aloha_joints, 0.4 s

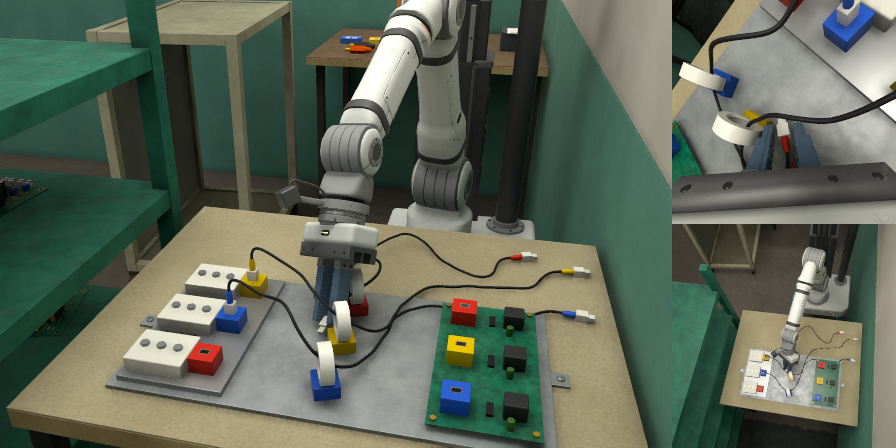R joints 12 15 103 10 29 -157, 654 -104 27, 54 -3 -84, -57 -75 -34, 22. Torso joints 195. Base. Camera 1337 72 519, -87 -21 -45, -23 97 0
[0.203, 0.268, 1.805, 0.169, 0.514, -2.739, 0.20, 0.195, 0.000, 0.000, 0.000]

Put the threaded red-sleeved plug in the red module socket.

[0.205, 0.269, 1.804, 0.175, 0.517, -2.743, 0.00, 0.194, 0.000, 0.000, 0.000]
